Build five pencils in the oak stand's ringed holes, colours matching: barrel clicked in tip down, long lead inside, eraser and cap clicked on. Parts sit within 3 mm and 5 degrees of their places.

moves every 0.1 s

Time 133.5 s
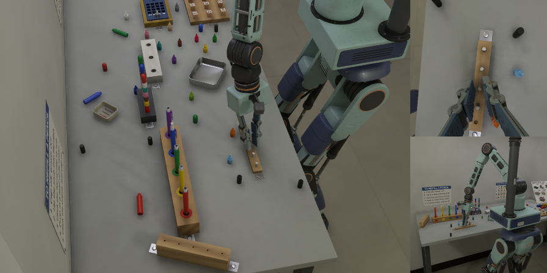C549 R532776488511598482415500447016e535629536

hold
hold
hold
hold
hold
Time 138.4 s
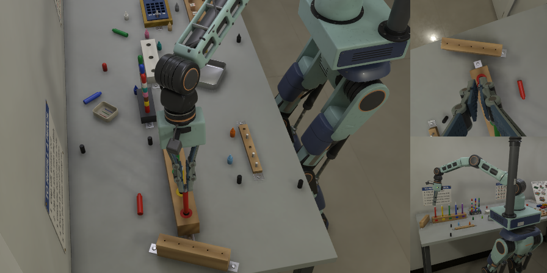C549 R489741428503598479401500486010e536650511

hold
hold
hold
hold
R505490505501501500500
R512482512502502500500
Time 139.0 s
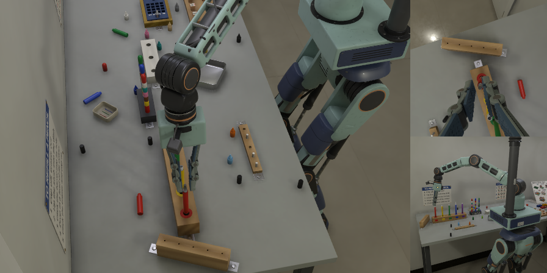C549 R489739428503598480401500486016e537648512

R524489523503503500500
R533504531504503499500e519464514
R536513534505504499500
R536515534505504500500
R537519535505504500500
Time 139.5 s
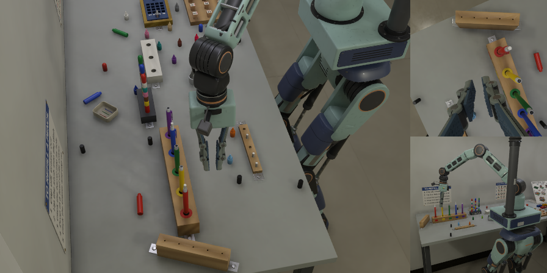C549 R506741444501599486400500493016e547630519

R536521533505504500500
R535524533505504499500
R533525531505504499500
R533528531505504500500
R531530529505504500500
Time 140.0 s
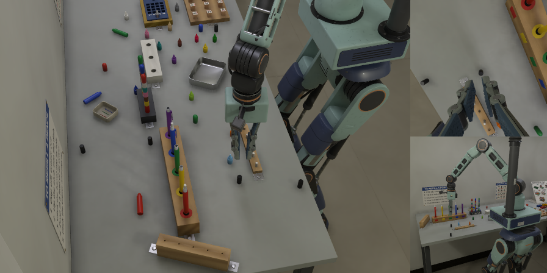C549 R525754461500600494400500501016e555623521

R526532524505503500500
R519532519504503500500
R512529511503503500500
R505522505
R502513501
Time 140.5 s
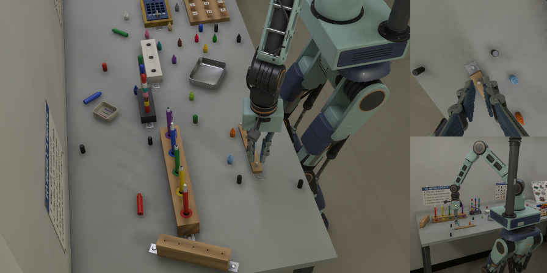C549 R535770470500600500400500507016e557627514

hold
R500500500
hold
R500501500
R500504500
R500509500
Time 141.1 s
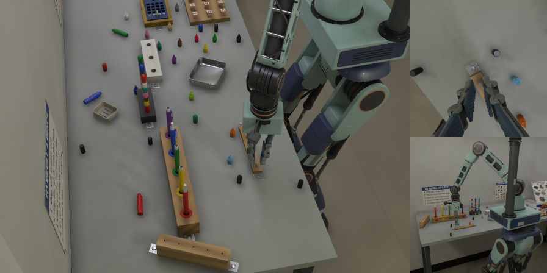C549 R535772470500600500400500507016e556628513

R500511500
R500510500
R500508501
R500506500
R500503500
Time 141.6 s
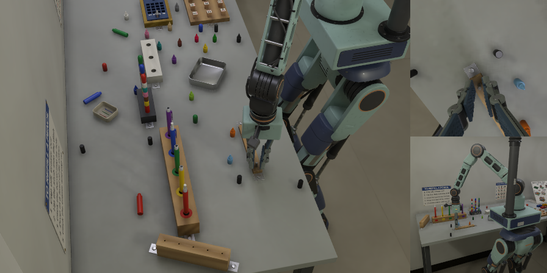C549 R535776470500600500400500507016e555631511

R500501500
R500500500500500500484
hold
hold
hold
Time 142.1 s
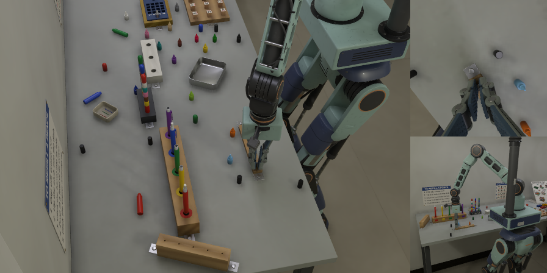C549 R535777470500600500400500507006e555631511

hold
hold
hold
hold
R496487498
R491474495
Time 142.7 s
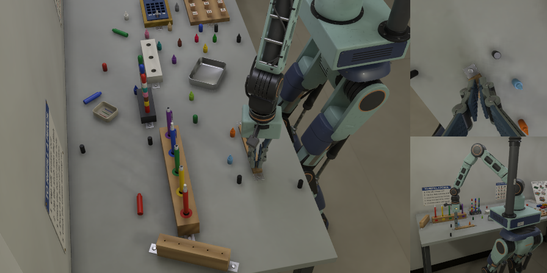C549 R533773469500600499400500507005e555630512

R482466489
R474466484
R469467482
R466469481
R466471480
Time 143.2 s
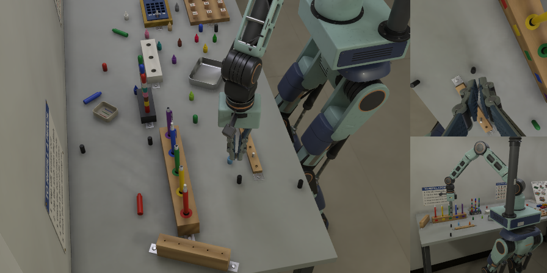C549 R518755461500600500400500507005e553627517

R466472480
R464471479
R464473479
R464475479
R463476479
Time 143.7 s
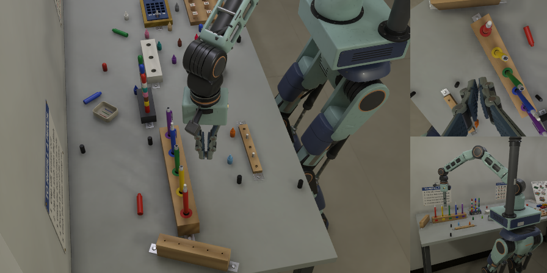C549 R498739450501600500400501507005e546634515

R464480480
R468487481
R477498486
R488507492
R495507497
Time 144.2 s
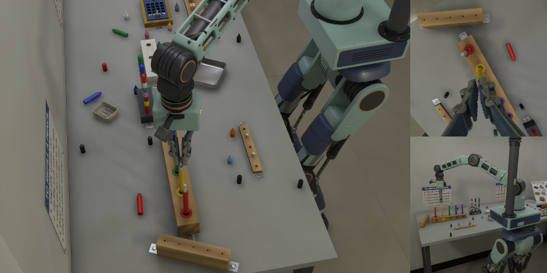C549 R486737443501600500400501507005e539647510

hold
R500500500
hold
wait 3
R500504499
R501508498
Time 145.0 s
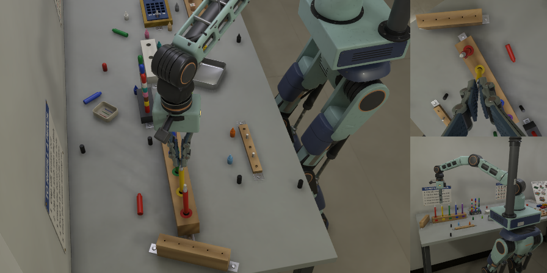C549 R486738442500600500400500507005e539648509

R501508499
R500506500
R500504500
hold
R500500500
hold
R500500500
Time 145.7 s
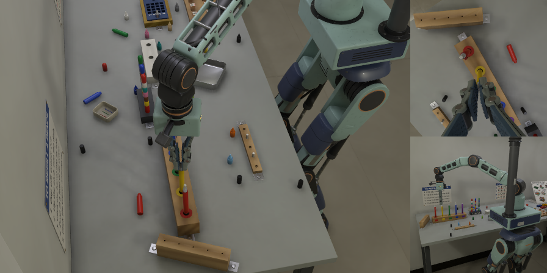C549 R486740442500600500400500507006e539649509

R499505501
R499510502
R499509502
R499509501
hold
hold
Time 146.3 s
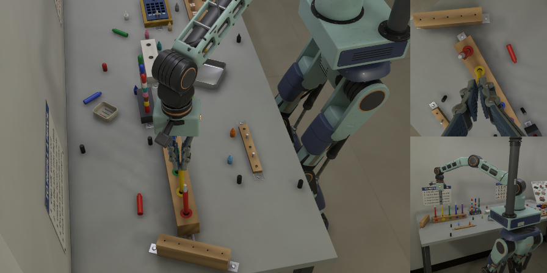C549 R486741442500600499400500506006e539649509

R499505501
R499501500501500500510
R499500500
hold
hold
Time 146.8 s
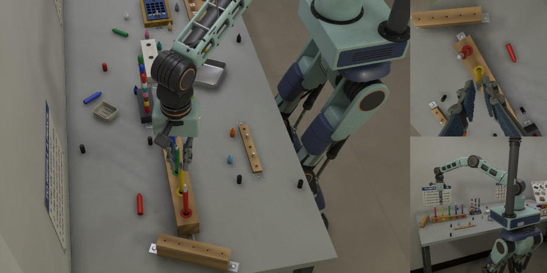C549 R485741443500600500400500507016e539650509

hold
hold
R506490504
R513482510
R525489519
R534504527
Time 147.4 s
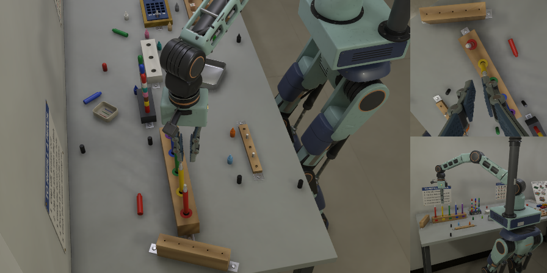C549 R491736447500600500400500506016e542639513

R538512530
R538515530e520470514
R538519529
R537521528
R537524529
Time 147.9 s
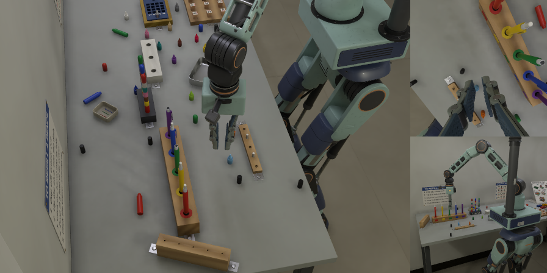C549 R512746463499600500400499507016e553623521

R535525527
R534528526
R531530524
R526532521
R521532516
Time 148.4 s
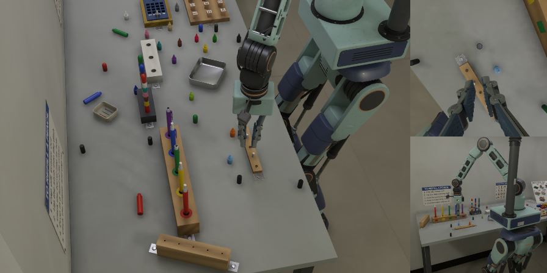C549 R530761476500600500400500507016e557621521

R513528509
R505522504
R501512501
hold
hold
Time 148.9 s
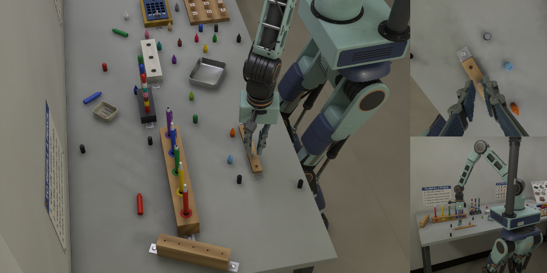C549 R533771478500600500400500507016e555625517

R500505501
R500510501
R500511500
R500510499
R500508500
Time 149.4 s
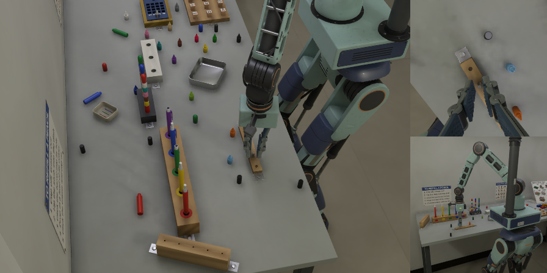C549 R533775478500600500400500507016e553628515

R500506500
R500503500
hold
hold
R500500500500500500484
hold
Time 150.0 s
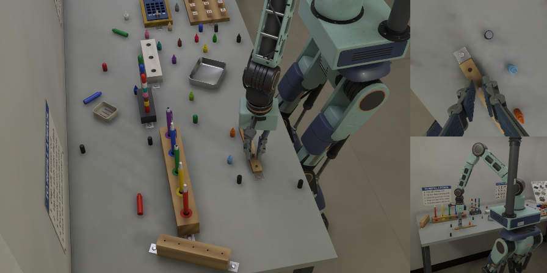C549 R533777479500600500400500507016e553629514

hold
hold
hold
hold
hold
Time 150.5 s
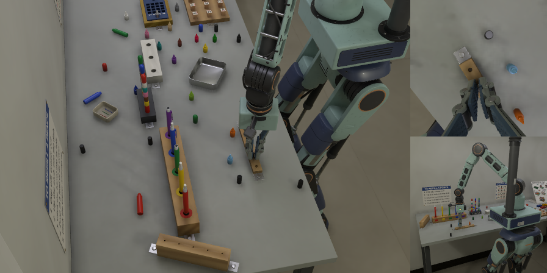C549 R533777479500600500400500507006e553629514

hold
R496487498
R491474496
R482467493
R472466489
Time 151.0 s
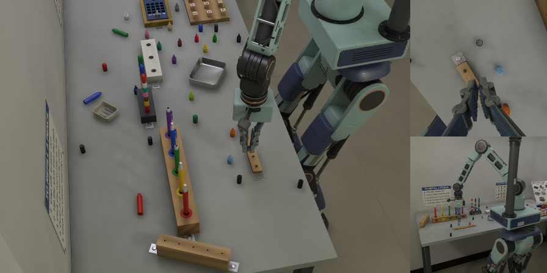C549 R527765476500600500400500507006e554624519

R467467487
R466469486
R464470486
R463470485
R463472485
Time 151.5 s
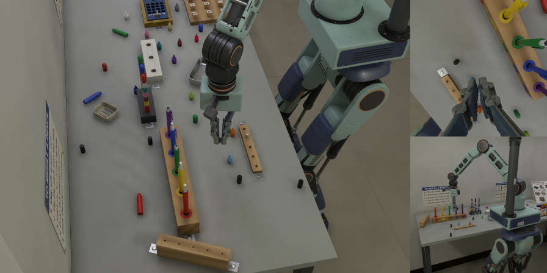C549 R508748469500600500400500507006e550624524

R463474485
R461474484
R461476484
R463480485
R468486487
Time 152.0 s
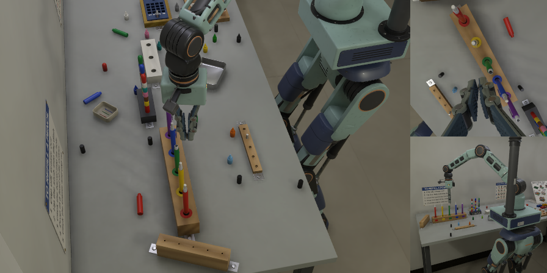C549 R487735461501600500400501507006e542632522

R477497490
R487507494
R494507498
hold
R500500500
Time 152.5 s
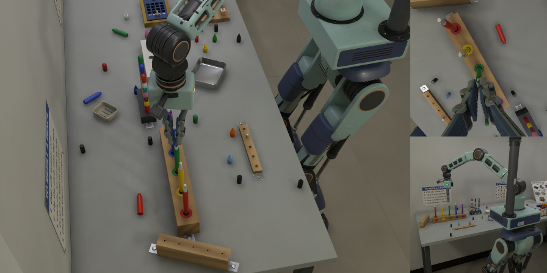C549 R482737459500600500400500506006e538637519

hold
hold
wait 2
R500504500
R501507500
R501508500
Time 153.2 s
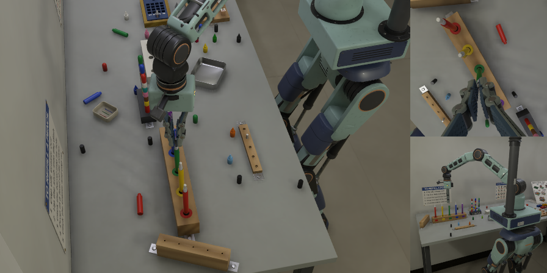C549 R483739459500600500400500507006e538638519

R500506500
R500504500
hold
hold
hold
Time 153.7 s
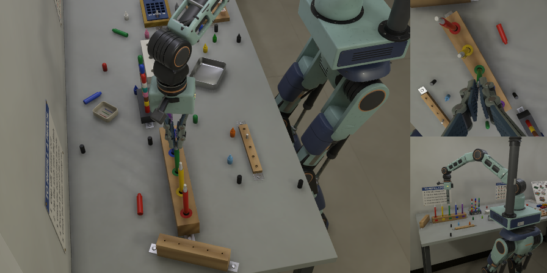C549 R483740459500600500400500507006e538638519

R500505500
R500510500
R500509500
hold
hold
R500504500
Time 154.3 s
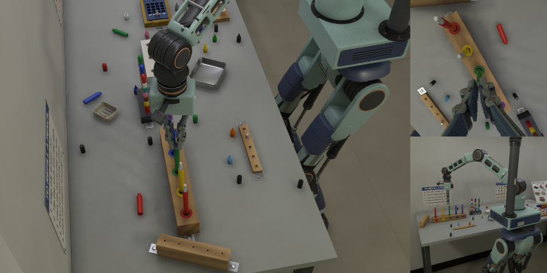C549 R482741458500600500400500507006e538639518

R500501500500500500510
R500500501
hold
R500499500
hold
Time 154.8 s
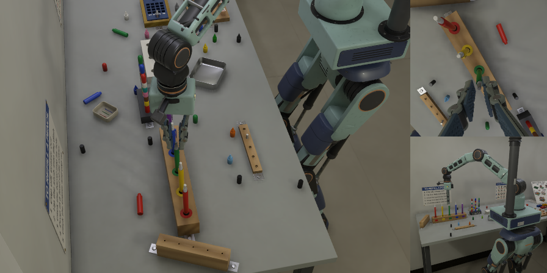C549 R482741459500600500400500507016e538639519

hold
hold
R505490504
R512482510
R524489519
R534503527
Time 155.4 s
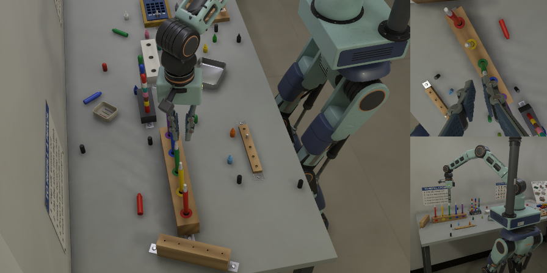C549 R488737463499600500400499507016e542631523

R538512530e521472515
R538515530e520478513
R538519530e516482512
R537521530e514485510
R536523528
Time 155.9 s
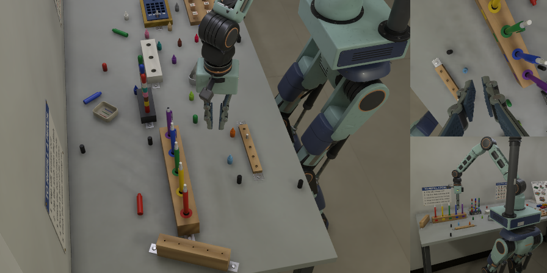C549 R509745479499600500400499507016e552618530

R536525528
R533527527
R531530525
R526532521
R520532516
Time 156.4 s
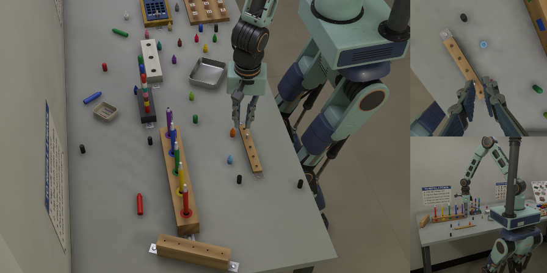C549 R526761493499600500400499507016e555617530

R512528509500500499500
R506522504
R502512501
hold
hold
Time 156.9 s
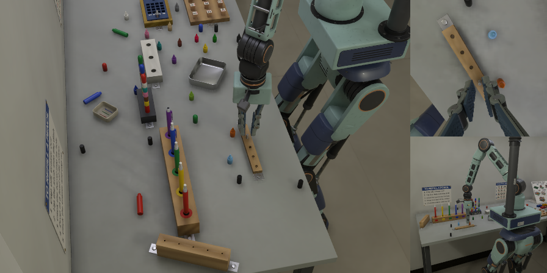C549 R530771495500600500400500507016e552621525

hold
R500505501
R500509501
R500511500
R499510500
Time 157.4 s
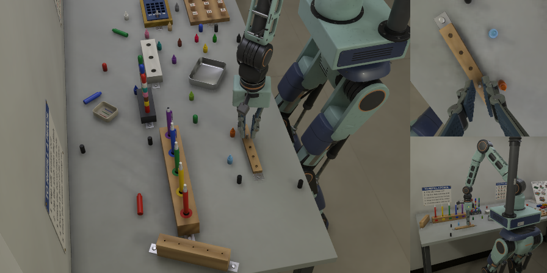C549 R530775495500600500400500507016e550623524

R500509500
R500506500
R500503499
hold
R500500500
R500500500500500500484
